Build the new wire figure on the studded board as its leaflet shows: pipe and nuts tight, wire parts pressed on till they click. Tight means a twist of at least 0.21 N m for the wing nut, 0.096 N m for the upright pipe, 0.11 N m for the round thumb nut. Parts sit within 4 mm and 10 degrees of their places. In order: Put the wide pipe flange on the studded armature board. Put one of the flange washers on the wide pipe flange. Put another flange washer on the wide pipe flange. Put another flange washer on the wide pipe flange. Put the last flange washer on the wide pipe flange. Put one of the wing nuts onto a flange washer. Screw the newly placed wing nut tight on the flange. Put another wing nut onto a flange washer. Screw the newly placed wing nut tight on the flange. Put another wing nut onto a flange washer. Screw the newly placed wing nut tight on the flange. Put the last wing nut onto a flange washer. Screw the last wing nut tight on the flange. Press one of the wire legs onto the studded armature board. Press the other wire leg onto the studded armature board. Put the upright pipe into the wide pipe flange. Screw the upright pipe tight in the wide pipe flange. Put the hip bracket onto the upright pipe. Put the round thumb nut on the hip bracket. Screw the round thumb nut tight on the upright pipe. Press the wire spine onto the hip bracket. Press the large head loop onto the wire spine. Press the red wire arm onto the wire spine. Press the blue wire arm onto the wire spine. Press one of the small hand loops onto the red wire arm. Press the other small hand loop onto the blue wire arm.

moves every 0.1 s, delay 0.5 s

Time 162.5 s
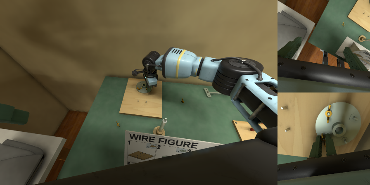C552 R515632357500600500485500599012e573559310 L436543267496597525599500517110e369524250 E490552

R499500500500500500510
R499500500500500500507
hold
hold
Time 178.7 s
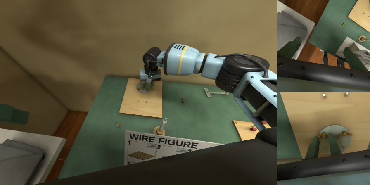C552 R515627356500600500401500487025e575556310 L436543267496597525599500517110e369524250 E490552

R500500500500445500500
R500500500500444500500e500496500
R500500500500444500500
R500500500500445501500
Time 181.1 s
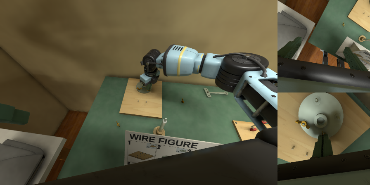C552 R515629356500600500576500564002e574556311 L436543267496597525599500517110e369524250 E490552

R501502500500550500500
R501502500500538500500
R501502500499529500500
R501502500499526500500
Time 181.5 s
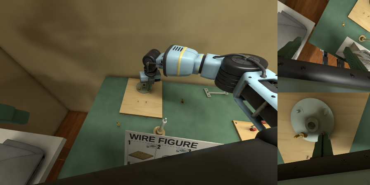C552 R515629357500600500600500503002e574556311 L436543267496597525599500517110e369524250 E490552

R501502500500526500500
R501502500500526500500e500498501
R501502500499526500500
R501502500499526500500
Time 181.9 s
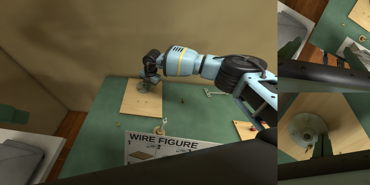C552 R515629357500600500576501436002e574557310 L436543267496597525599500517110e369524250 E490552

R501502500500526500500
R501502500500527500500
R501502500499523500500
R501502500499516500500
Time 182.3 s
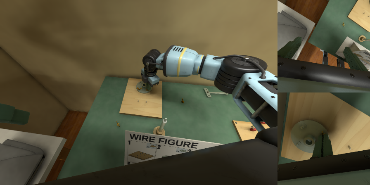C552 R515629357500600500546501411002e574557310 L436543267496597525599500517110e369524250 E490552

R501502500500511500500
R501502500500510500500
R500500500500499500500
hold
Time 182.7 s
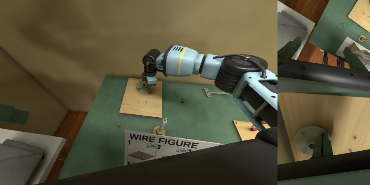C552 R515629357500600500509500400002e574557310 L436543267496597525599500517110e369524250 E490552

hold
hold
hold
R500500500500499500515
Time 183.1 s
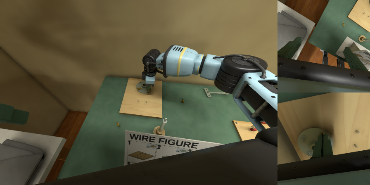C552 R515629357500600500491500400002e574557310 L436543267496597525599500517110e369524250 E490552

hold
hold
hold
hold
R500496500
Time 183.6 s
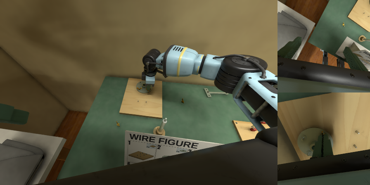C552 R515629356500600500494500400002e574557310 L436543267496597525599500517110e369524250 E490552

R500491500
R502483499
R505477497
R513472492
R521471487
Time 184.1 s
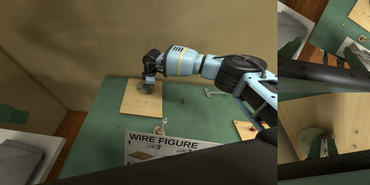C552 R515629356500600500495500400017e574557310 L436543267496597525599500517110e369524250 E490552

R529475482
R533481480
R531492481
R526502483499499499500
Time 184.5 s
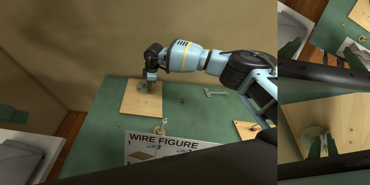C552 R516620355500600500495500400017e577553310 L436543267496597525599500517110e369524249 E490552

R517508489
R507509495499500500500
R502507499
hold
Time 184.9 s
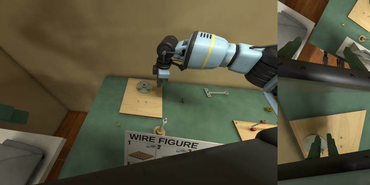C552 R529610348499600501495501400017e592548307 L436543267496597525599500517110e369524250 E490552

hold
hold
B500499498
B501495493
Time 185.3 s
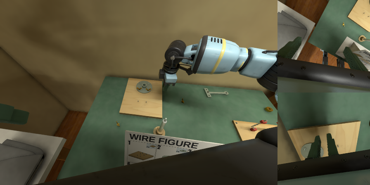C552 R535614343500600500496500400017e600549303 L436543267496597525599500517110e369524249 E490552

B501489486
B501483478
B502477470
B502473464
B502470459
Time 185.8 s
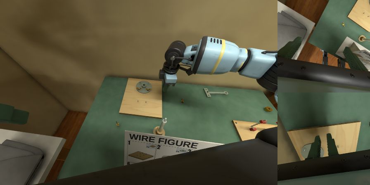C552 R535614343500600500496500400017e600549303 L436543267496597525599500517110e369524249 E490552

B502467456
B503466455
B503465454
B502466455
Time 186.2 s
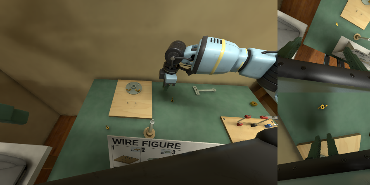C552 R535614344500600500495500400017e597549304 L436543267496597526599500517110e367524247 E490552

B502468457
B502472461
B502476466
B501480473
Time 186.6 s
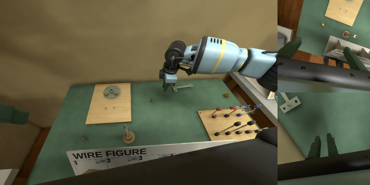C552 R535614344500600500495500400017e596549304 L436543267496597525599500517110e366524247 E490552

B501485480
B501491488
hold
hold
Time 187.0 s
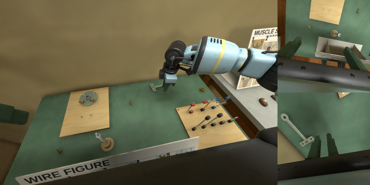C552 R535614343500600500496500400017e597549304 L436543267496597525599500517110e367524247 E490552

hold
hold
hold
hold
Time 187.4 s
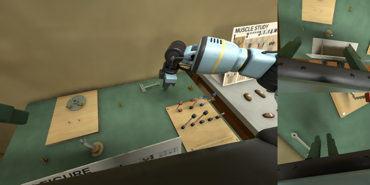C552 R535614343500600500496500400017e599549303 L436543267495597525599500517110e368524249 E490552

hold
L500498500
L500490500e500491496
L499483500e500484491
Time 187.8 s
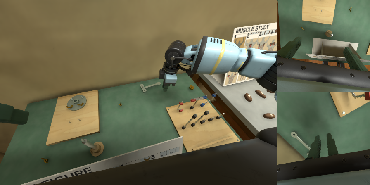C552 R535614343500600500495500400017e600549303 L436543267496597525599500517110e369524250 E490552

L495482499500499499500e497485485
L490487499499498499491e493490480
L481503498497495497500e484502468
L472521498496491495484e477519460
L468534497496489494500
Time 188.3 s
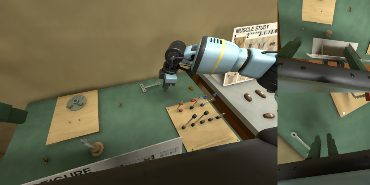C552 R535614343500600500495500400017e600549303 L436541267496597525599500517110e369522249 E490552

L469541496494487493490
L472544496493486493500
L474545496494486494489
L475546496494487494500
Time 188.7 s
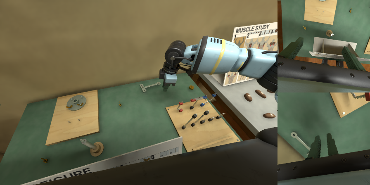C552 R535614343500600500495500400017e600549303 L431537266497597523598498521101e365518239 E490552

L477547497493487494490
L480549497492486495500
L482549497492486495489
L483550497493486496500
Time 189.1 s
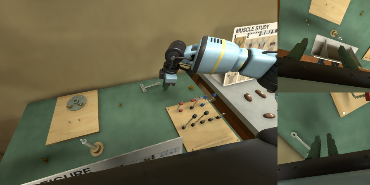C552 R535614343500600500495500400017e600549303 L418554265504599514591491540080e357533220 E490552

L485551497493486496490
L488551497492486496500
L490551498491486497490
L493552498491487497500
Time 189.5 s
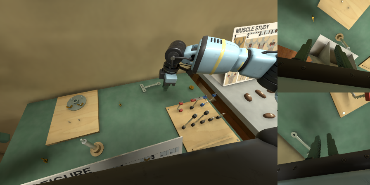C552 R535614343500600500496500400017e600549303 L408576264510599505580489559059e355541203 E490552

L496551498492488498500
L498545499495492499500
L499537500
L500525499500499500500
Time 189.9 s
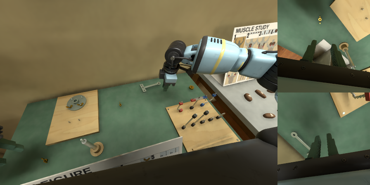C552 R535614343500600500495500400017e600549303 L401598263517598495565492576038e356543197 E490552

L500512500
L500504500
hold
L500500500
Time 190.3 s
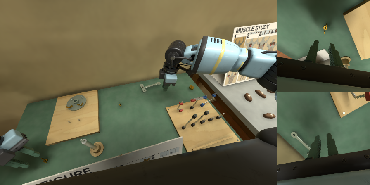C552 R535614343500600500495500400017e600549303 L399620262522597487551500586028e355547202 E490552

hold
hold
L499502500
L498504501
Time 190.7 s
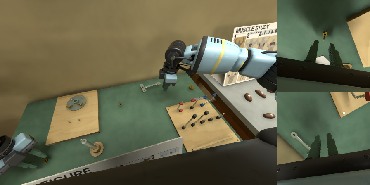C552 R535614343500600500495500400017e600549303 L399628262522597487550500586028e355548204 E490552

L499505501
L500505500
L500506500
L500506500
L500505500
L500505500
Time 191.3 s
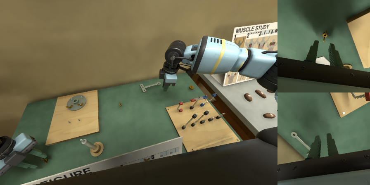C552 R535614343500600500495500400017e600549303 L398629262522597487550500586028e355549204 E490552

L500506500
L500506500
L500505500
L500505500
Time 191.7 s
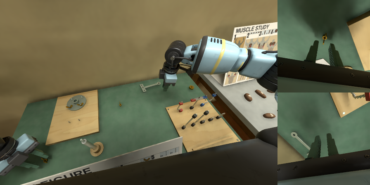C552 R535614343500600500495500400017e600549303 L398631262522597487550500586028e355549205 E490552

L500506500
L500506500
L500505500
L500505499
